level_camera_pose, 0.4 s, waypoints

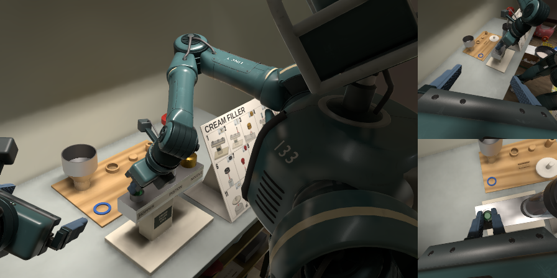R -112 545 661, -43 84 33, 60 0 80, 18. L -206 386 401, 8 56 82, 94 24 -25, 110. Base. Camera 761, 5 52 85, 100 -10 0
R472636415457584533560500580018 L449597350508556582594524475110 B500500500

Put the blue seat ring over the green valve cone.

R472635415458585532560500580027 B499500500
